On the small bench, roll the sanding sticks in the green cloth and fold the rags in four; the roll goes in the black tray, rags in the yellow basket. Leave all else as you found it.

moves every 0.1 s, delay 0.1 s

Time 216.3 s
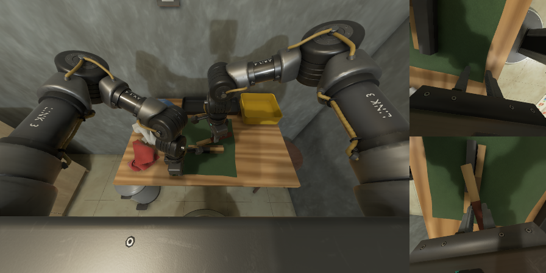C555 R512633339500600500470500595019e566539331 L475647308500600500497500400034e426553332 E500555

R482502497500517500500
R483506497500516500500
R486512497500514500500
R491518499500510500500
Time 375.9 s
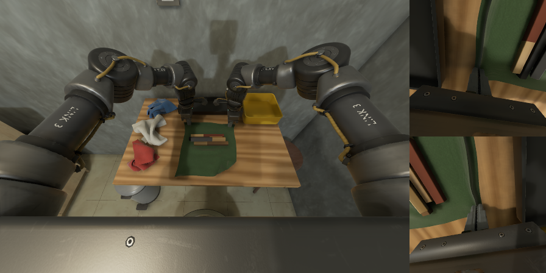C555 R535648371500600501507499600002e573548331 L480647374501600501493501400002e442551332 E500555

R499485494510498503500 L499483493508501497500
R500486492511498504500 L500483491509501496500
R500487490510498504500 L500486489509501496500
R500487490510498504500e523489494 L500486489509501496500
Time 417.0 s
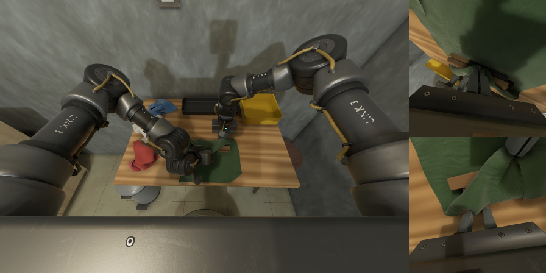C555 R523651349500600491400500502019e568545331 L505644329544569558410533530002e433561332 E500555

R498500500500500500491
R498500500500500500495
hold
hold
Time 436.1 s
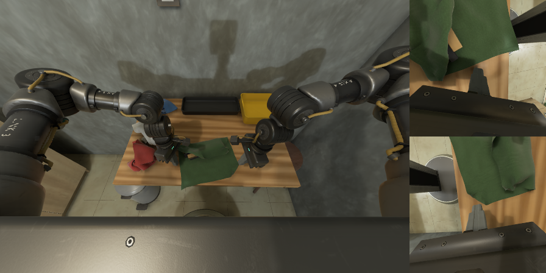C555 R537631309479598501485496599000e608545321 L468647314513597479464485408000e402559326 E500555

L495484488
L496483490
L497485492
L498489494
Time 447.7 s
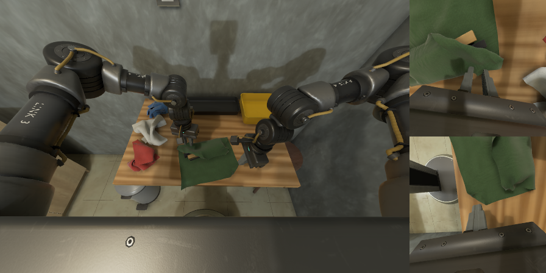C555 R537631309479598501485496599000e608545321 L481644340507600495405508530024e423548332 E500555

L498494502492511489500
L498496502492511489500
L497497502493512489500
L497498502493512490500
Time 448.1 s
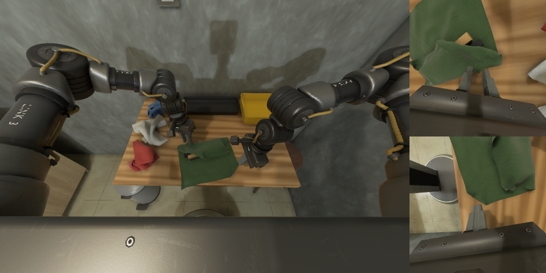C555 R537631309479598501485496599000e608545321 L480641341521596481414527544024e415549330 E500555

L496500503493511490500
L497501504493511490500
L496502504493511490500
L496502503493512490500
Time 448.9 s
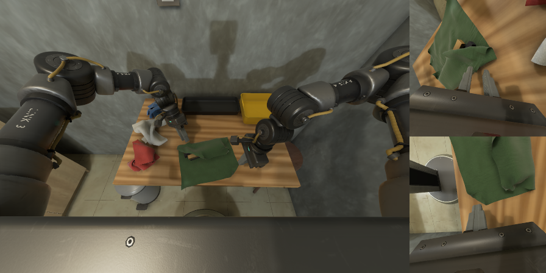C555 R537631309479598501485496599000e608545321 L477642343535583456441556558024e416553330 E500555

L495501503493510491500
L496501502494509492500
L497500502496507494500
L498500501498504496500
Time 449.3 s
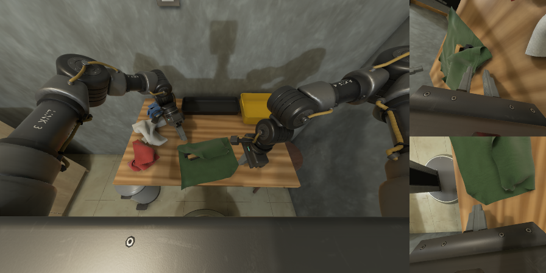C555 R537631309479598501485496599000e608545321 L476642344538573444457568560024e424555331 E500555

L499500501
hold
hold
hold
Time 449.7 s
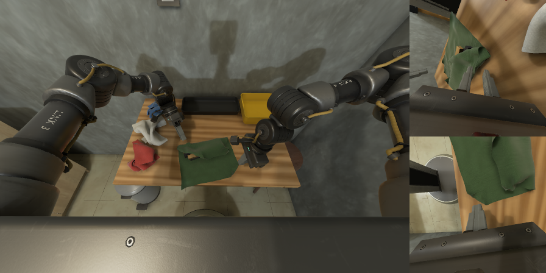C555 R537631309479598501485496599000e608545321 L475642345539571441462570560024e426555332 E500555

L502501498
L503503495
L505504492
L506505491
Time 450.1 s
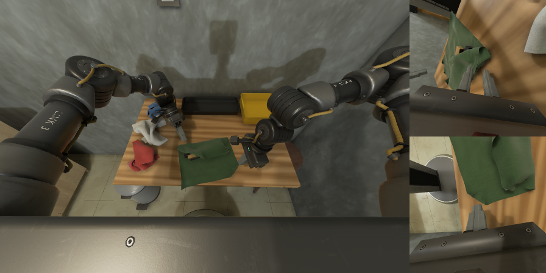C555 R537631309479598501485496599000e608545321 L476643344539571441462570560024e426556332 E500555

L507504490
L507503489
L507501489
L507500489
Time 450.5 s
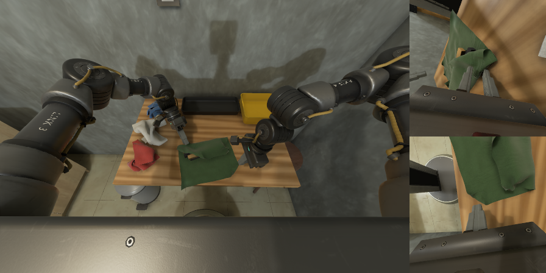C555 R537631309479598501485496599000e608545321 L479645340539571441462570560024e424557331 E500555

L505499492
L503500495500500500492
hold
L500501500499500500485
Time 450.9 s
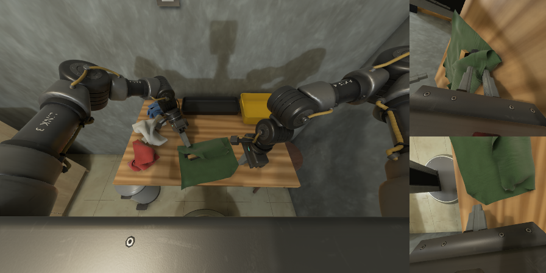C555 R537631309479598501485496599000e608545321 L480645337538571441462570560024e422558331 E500555

L499501502
L498502503500500500492
hold
L498501502
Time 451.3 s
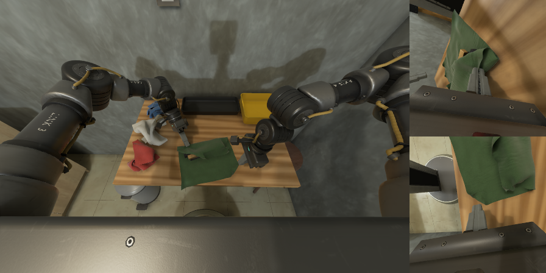C555 R537631309479598501485496599000e608545321 L480645338538571441462571560002e423558331 E500555

hold
hold
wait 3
L500498499502500501500
L499494498505500501500
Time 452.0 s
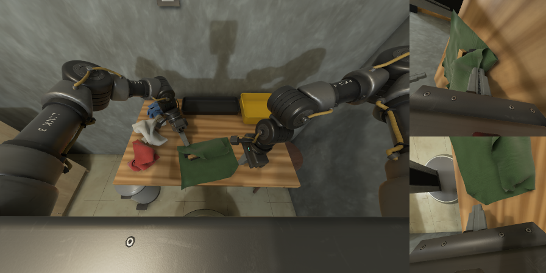C555 R537631309479598501485496599000e608545321 L480645338538571441462571560002e423558331 E500555

L497488497510500503500
L496485495514500504500
L495484493517500504500
L495485490518499504500
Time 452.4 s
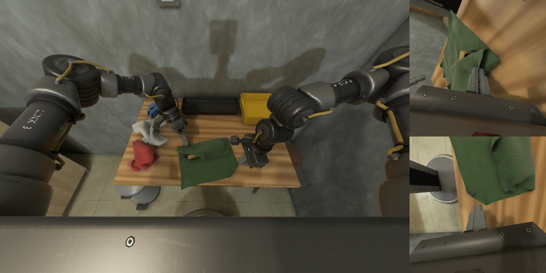C555 R537631309479598501485496599000e608545321 L479642337536579450459561568002e416553330 E500555

L494487489518499505500
L494490488518499505500
L495492487518500505500
L496493487518500505500
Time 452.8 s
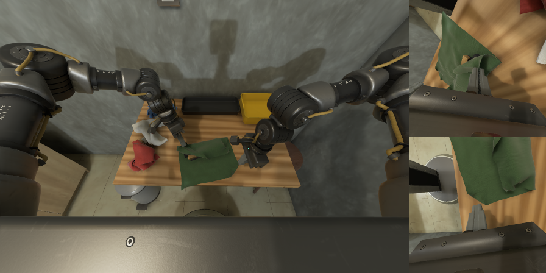C555 R537631309479598501485496599000e608545321 L476636332530592474455537581002e403544327 E500555

L496496486518500505500
L497499486518499505500
L498501485518499505500e511491503
L499503485518499505500e520492506
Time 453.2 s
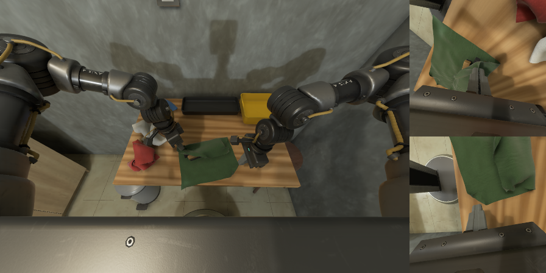C555 R537631309479598501485496599000e608545321 L475635327524597499453513587002e404541326 E500555

L499504486518499505500
L499505486518499506500
L501507487518499506500
L502511488518499505500
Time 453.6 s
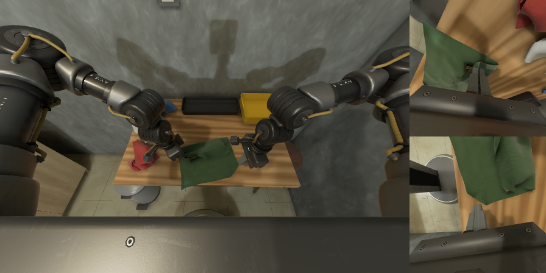C555 R537631309479598501485496599000e608545321 L474637321517596523452488587002e419539330 E500555

L503514488518500505500
L503514489518500505500e617509496
L503513491517499505500e633510480
L504510493515499504500
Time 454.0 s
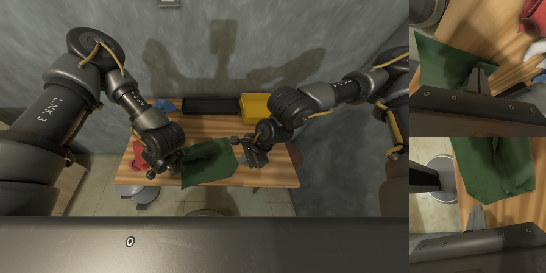C555 R537631309479598500485496599000e608545321 L476642316512588545453465581002e459543329 E500555

L503505497509499503500
hold
hold
hold
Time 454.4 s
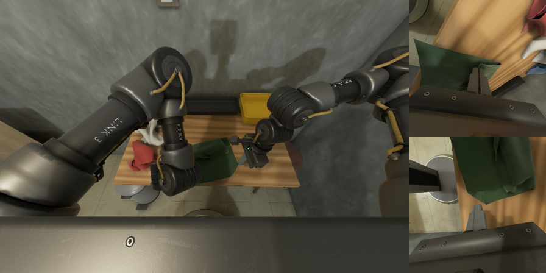C555 R537631309479598501485496599000e607545322 L476644315509583554454455576002e477546323 E500555

hold
hold
hold
hold
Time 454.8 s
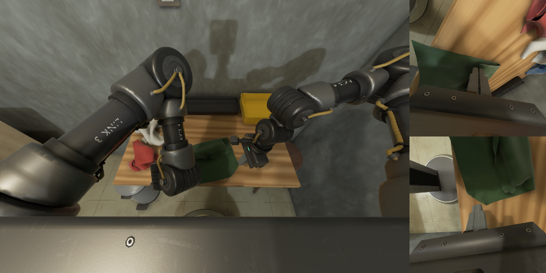C555 R537631309479598501485496599000e608545321 L476644315508583554454455576002e478546322 E500555

hold
L500501500499500499500
L500501499497499499500e481495508
Re499496500 L499501499493498497500e460491517
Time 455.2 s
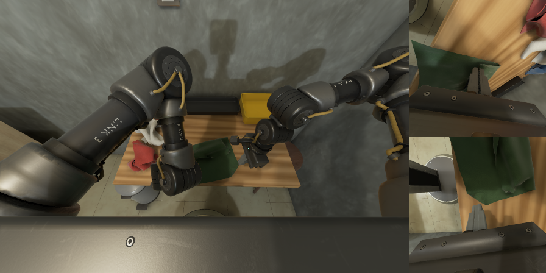C555 R537631309479598501485496599000e608545321 L476644315509584554453455576002e477546323 E500555

L498501499490497496500
L498501498488496495500
L498502498488496494500
L499501498488496494500
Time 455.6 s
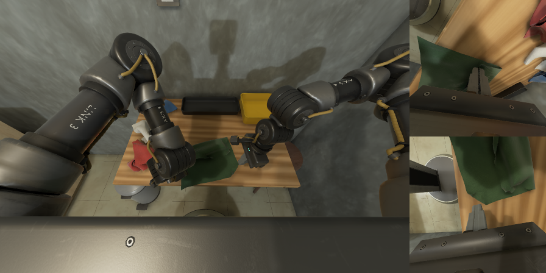C555 R537631309479598501485496599000e608544321 L476645315511590543448469579002e450543331 E500555

L499501497487496494500
L499501497487496495500
L499501497487496495500
L499501498488495495500
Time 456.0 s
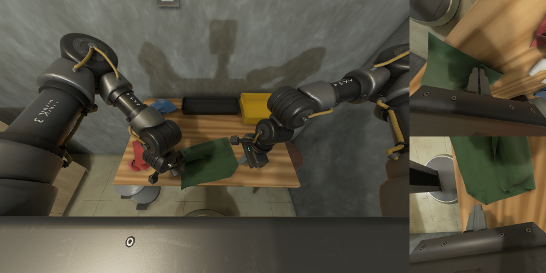C555 R537631309479598501485496599000e608544321 L475645314515594530442484580002e431545332 E500555

L499501497488495495500
L499502497487496496500
L500502497487496496500
L499503497488496498500
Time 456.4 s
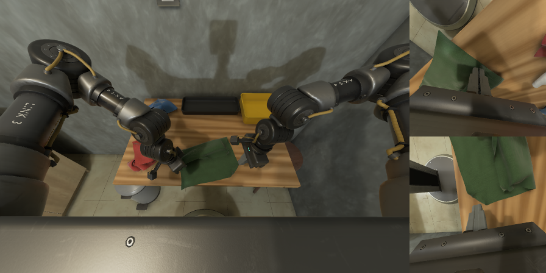C555 R537631309479598501485496599000e608544321 L475646313519597515437501578002e416547330 E500555

L499504496490496499500
L499504496492497500500
L500502497495498500518
hold
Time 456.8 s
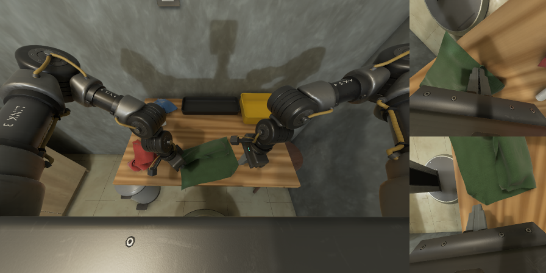C555 R537631309479598501485496599000e608544321 L475647312521598502433513573002e410549329 E500555

hold
L500500500
hold
L498499497
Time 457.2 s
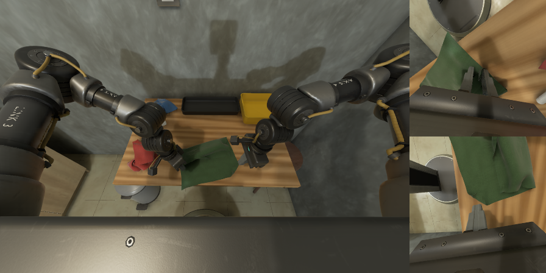C555 R537631309479598501485496599000e608544321 L475647311521598500433514572020e410549329 E500555

L496496494500500500520
L493492490499497500500
L491489488497492501500
L490489490495488502500
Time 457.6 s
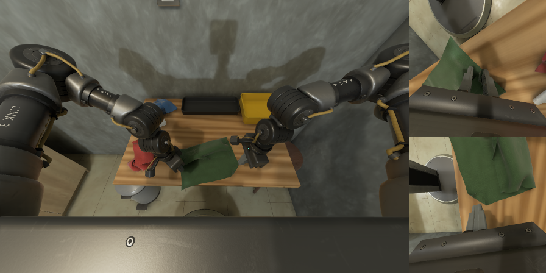C555 R537631309479598501485496599000e608544321 L473645309521598500431515571029e409548328 E500555

L492490494495485502500
L494491497494484502500e497488498
L495492497494484502500e498487499
L495492498494484502500
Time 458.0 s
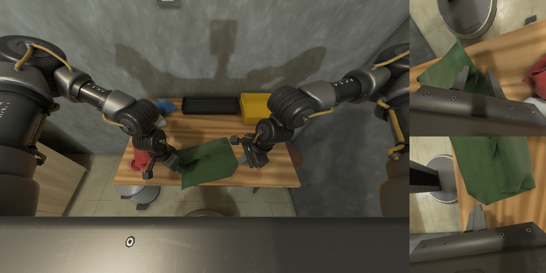C555 R537631309479598500485496599000e608544321 L470640306518598496416518551040e407542327 E500555

L495491498495484502500
L494493497494484502500
L494492498494484502500
L495492498494483502500
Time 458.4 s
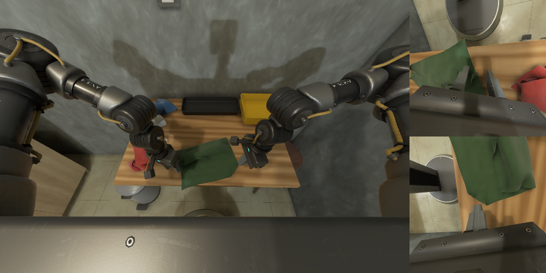C555 R537632309479598501485496599000e608545321 L468639305517598493407519533040e405540327 E500555

L496491498495483502500
L496491498494484502500
L495492498494484502500
L495493498495485501500
